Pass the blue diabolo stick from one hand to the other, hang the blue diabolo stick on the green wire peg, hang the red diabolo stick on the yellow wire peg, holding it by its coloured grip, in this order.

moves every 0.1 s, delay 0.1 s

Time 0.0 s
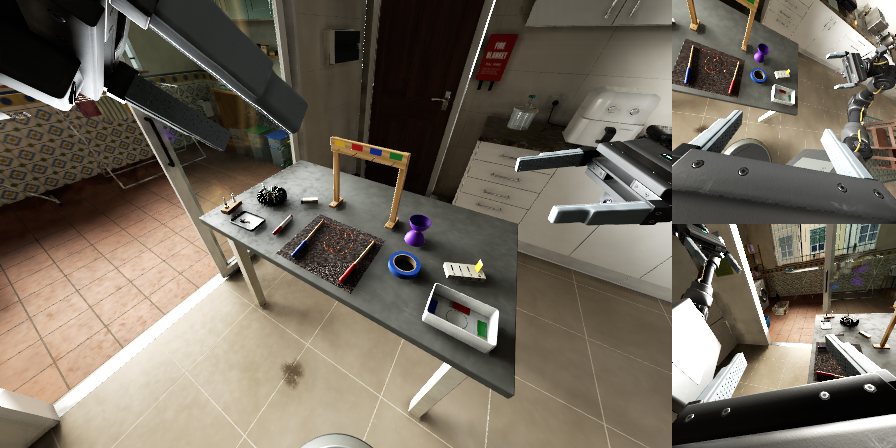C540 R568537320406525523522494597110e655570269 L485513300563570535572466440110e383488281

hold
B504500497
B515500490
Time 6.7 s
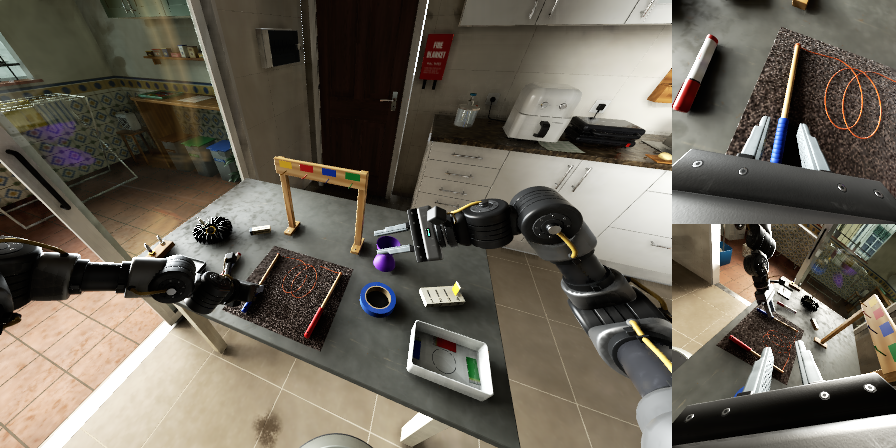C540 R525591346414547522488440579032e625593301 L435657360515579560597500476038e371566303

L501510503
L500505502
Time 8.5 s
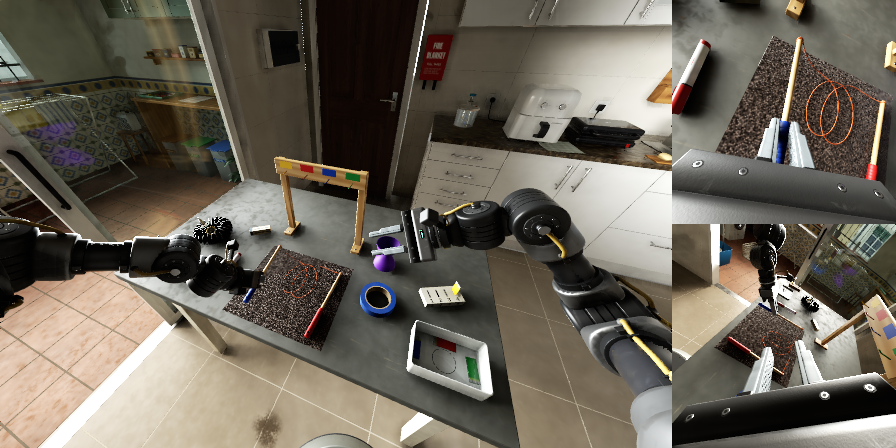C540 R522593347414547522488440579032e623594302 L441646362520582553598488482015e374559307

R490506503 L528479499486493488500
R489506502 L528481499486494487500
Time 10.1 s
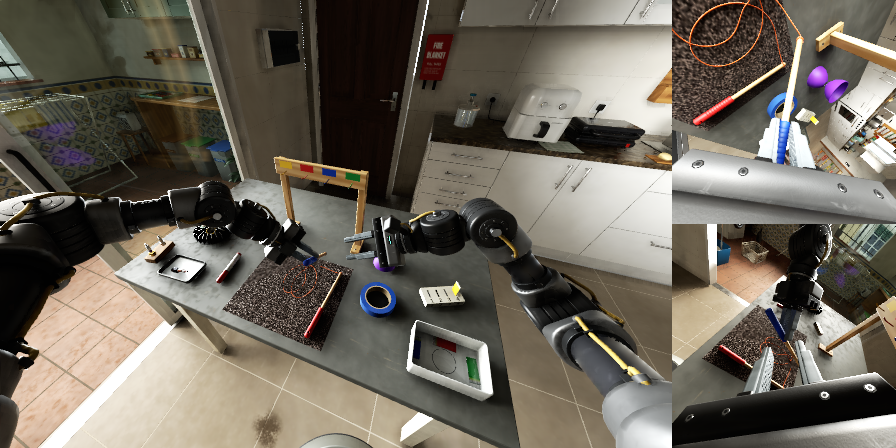C540 R508600349414547522488440579032e610601307 L487621360570571506561437548015e389557318

R496502501 L521489500490495490500
R497502501 L517491500492496492500
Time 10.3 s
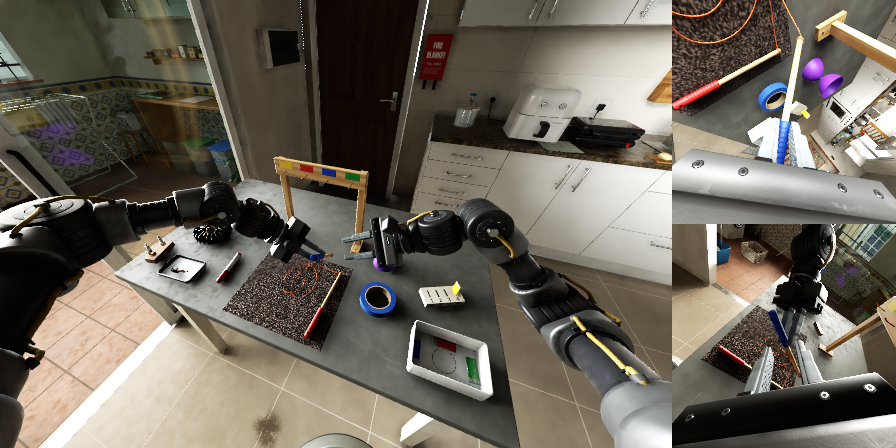C540 R507600350414547522488440579032e609601308 L492618360575566503554437556015e391559319

R497502500 L513493500494497494500
R497501500 L509495500496497496500
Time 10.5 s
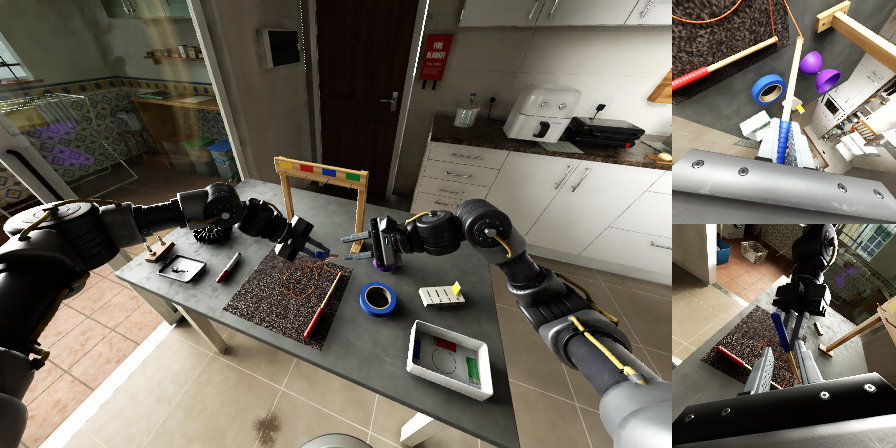C540 R506601350414547522488440579032e609601308 L495617360578562501549437560015e392561319

L505497499
R499500500 L502499499499500499500
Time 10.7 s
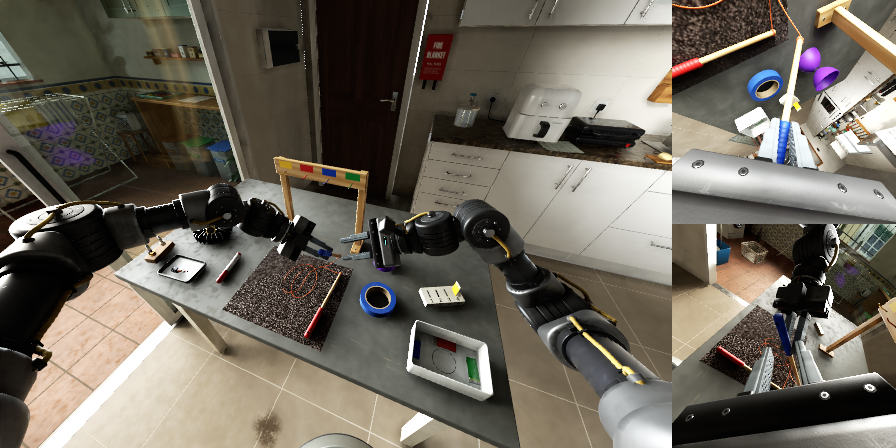C540 R505601350414547522488440579032e608601308 L497616360580561501547438563015e392563319

hold
hold
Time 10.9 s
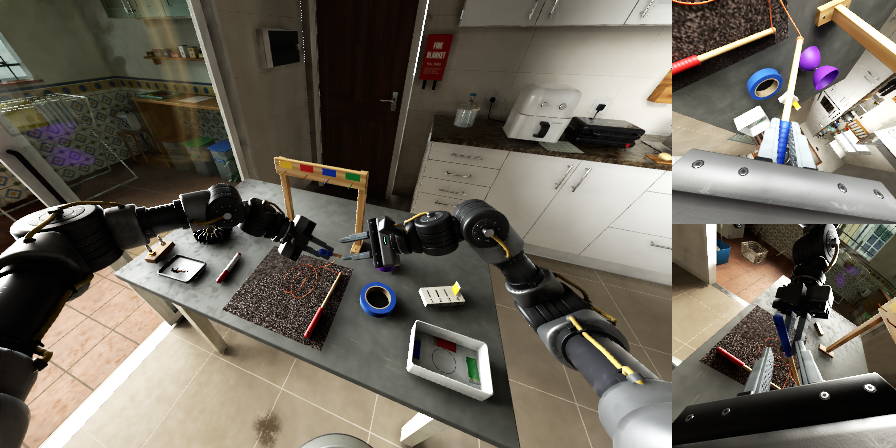C540 R505601350414547522488440579032e608601308 L497616360580560501546438563015e393563320

hold
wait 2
R489506502500500501500
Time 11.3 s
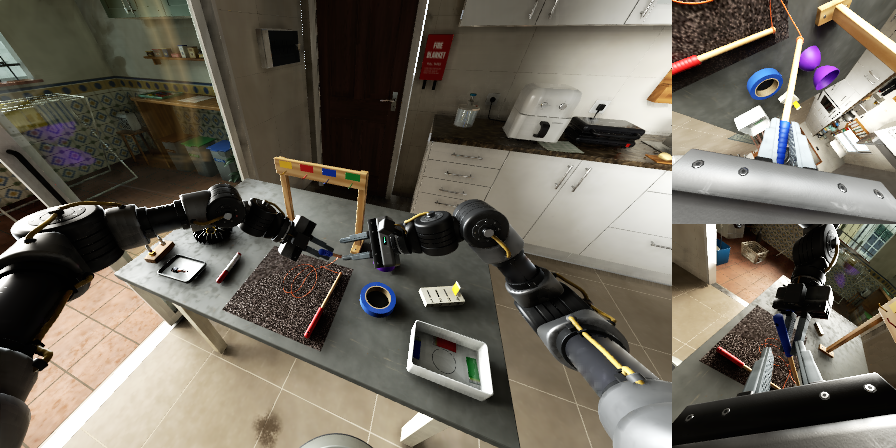C540 R505601350414547522488440579032e608601308 L497616360580560501546438563015e393563319

R478513505
R473515506
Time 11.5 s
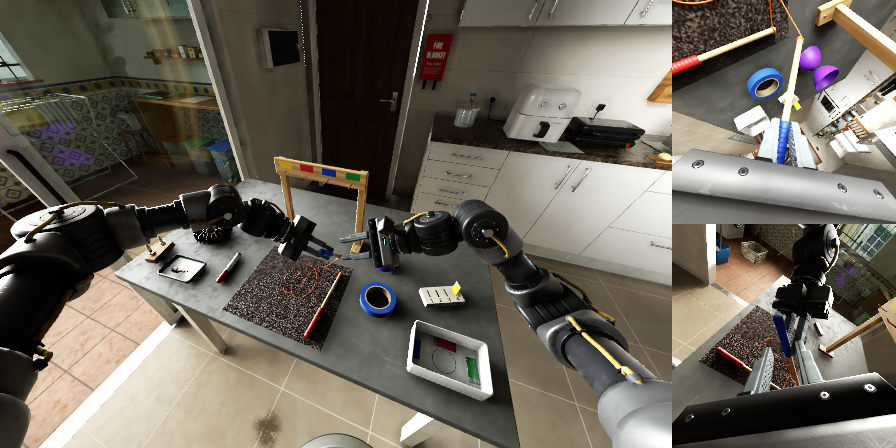C540 R504602350414546522488440579032e607602308 L497616360580560501546438563015e393563320

R476512507
R482509505500500500500
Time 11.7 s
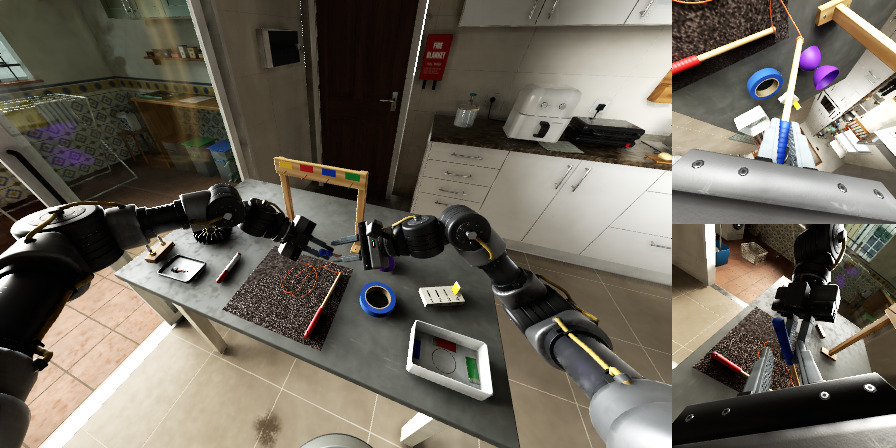C540 R498605352414546522488440579032e602604309 L497616360580560501546438563015e393563320

R487507503
hold
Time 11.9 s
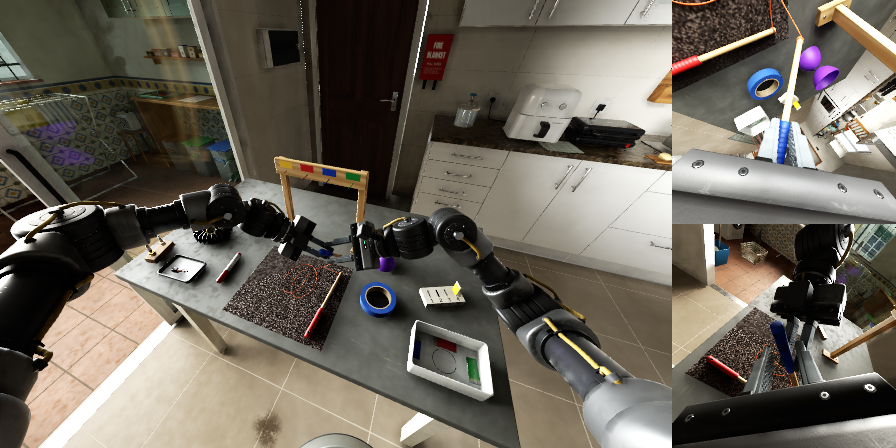C540 R495607353414546522488440579032e599606310 L497616360580560501546438563015e393563319

R498501500
hold
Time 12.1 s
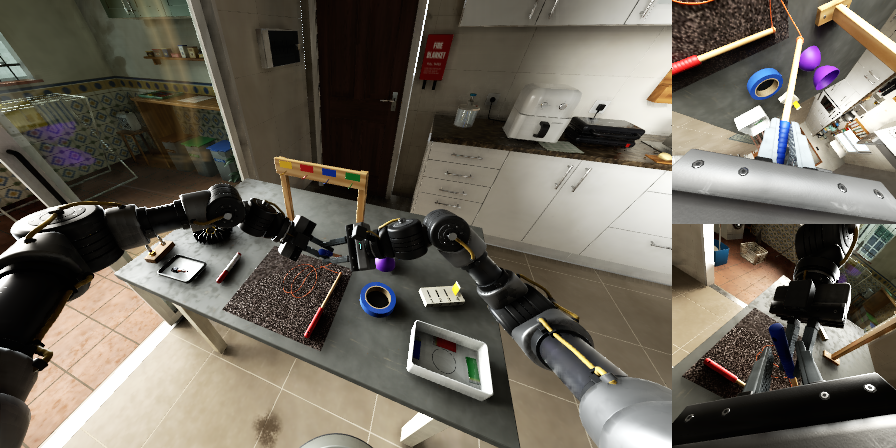C540 R493608353414546522488440579032e597606310 L497616360580560501546438563015e393563320

R500500500500500500469
hold
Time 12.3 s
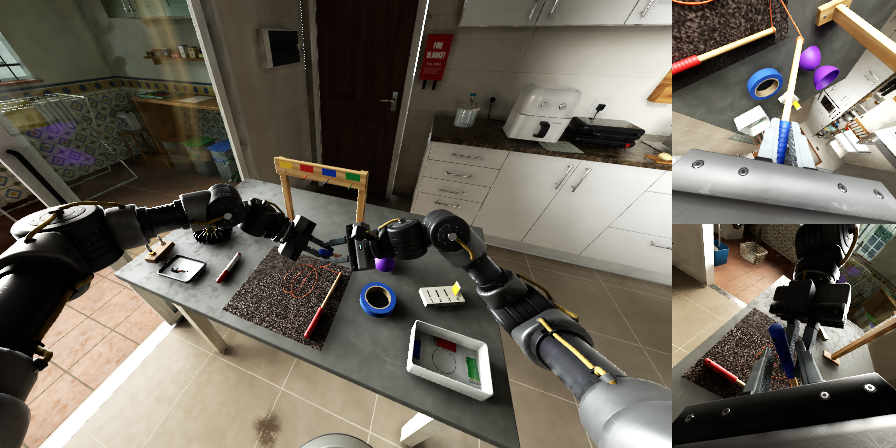C540 R493608353414546522488440579032e597606310 L497616360580560501546438563015e393563320

hold
hold
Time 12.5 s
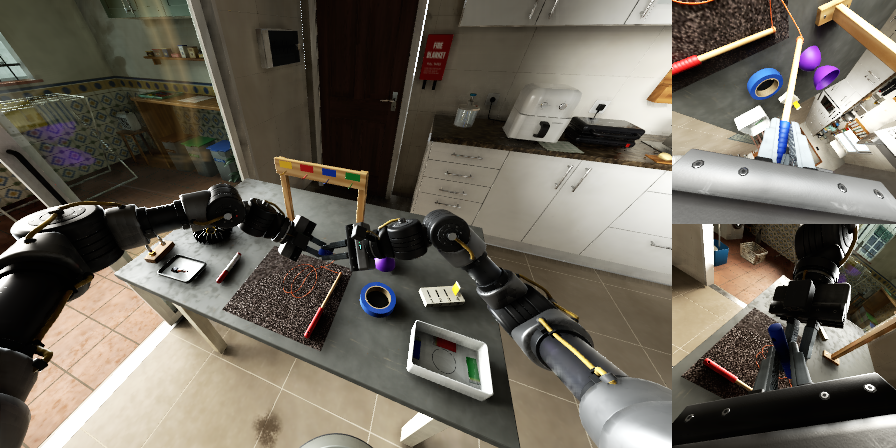C540 R493608353414546522488440579015e597606310 L497616360580560501546438563015e393563320

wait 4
L500499500500500500523
hold
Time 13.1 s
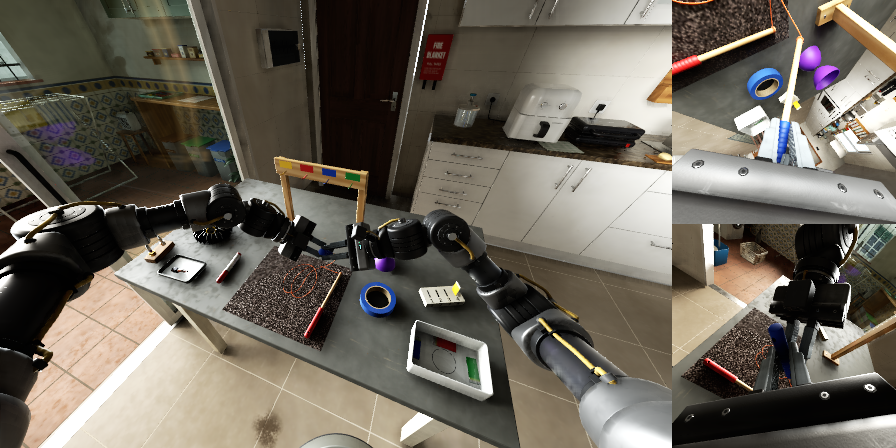C540 R493608353414546522488440579015e597606310 L497616360580560501547438563015e393563320

hold
hold
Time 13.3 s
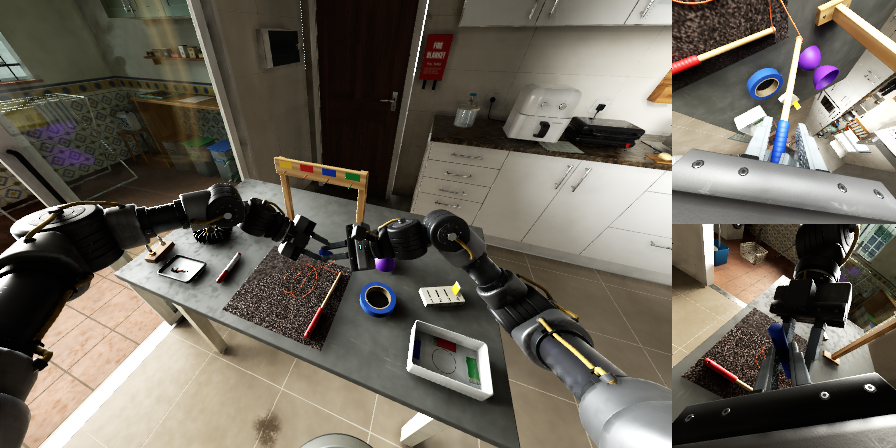C540 R493608353414546522488440580015e597606310 L497616360580560501546438563037e393563320

L495497500
L486490499
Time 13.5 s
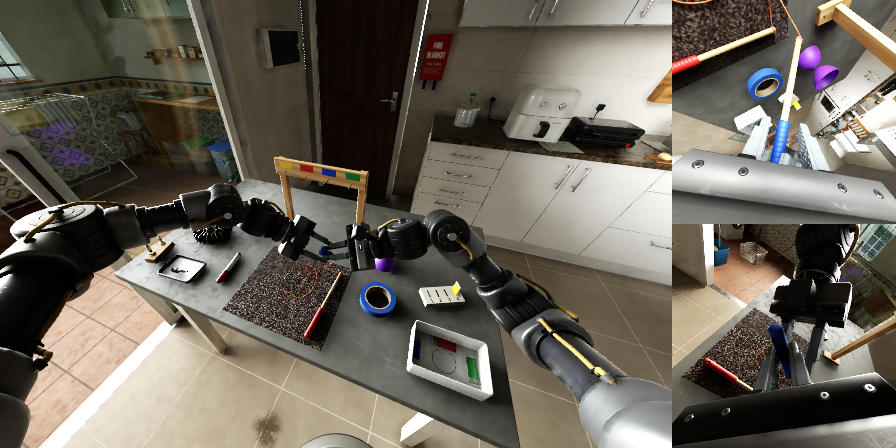C540 R493608353414546522488440580015e597606310 L497616360580560501547438563038e393563320

R500498502499502501500 L475483499501500501500
R501497506497506502500 L467479497503502502500
